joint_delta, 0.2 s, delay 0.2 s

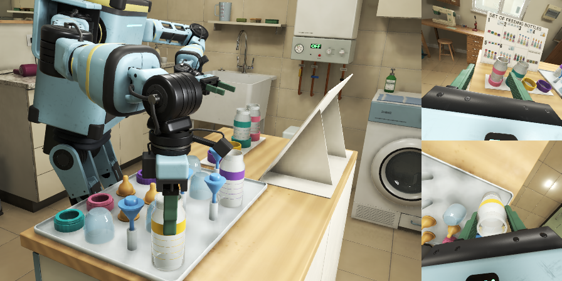R joints 92 73 -89 44 93 -83 -44, 395 -738 93, -1 -1 -100, 25 -97 1, 56. L joints 99 48 -125 138 -28 -69 -70, 437 117 162, 89 -42 -18, -43 -90 -1, 74. Torso joints 499. Base. Camera 509 -1300 416, -8 95 -31, 99 10 5

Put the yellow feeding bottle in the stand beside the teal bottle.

R553514519531461441518490 L500501500500500500500500 B500500500
